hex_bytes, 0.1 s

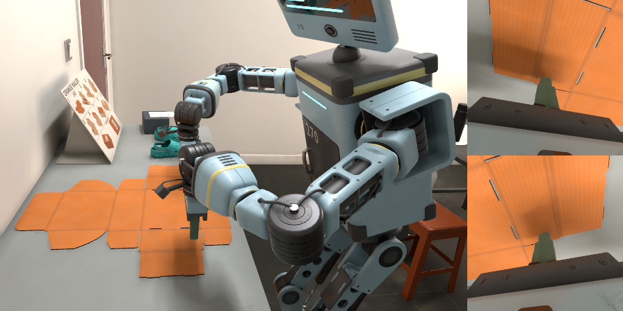R -113 558 1140, 1 100 0, -17 0 99, 0. L -54 557 785, 0 100 -1, -18 1 98, 0. Base. Camera 594, 3 39 92, 100 -8 0

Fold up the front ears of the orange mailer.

7418757BC800800800FFF7477A87C7800800800FF2800800800
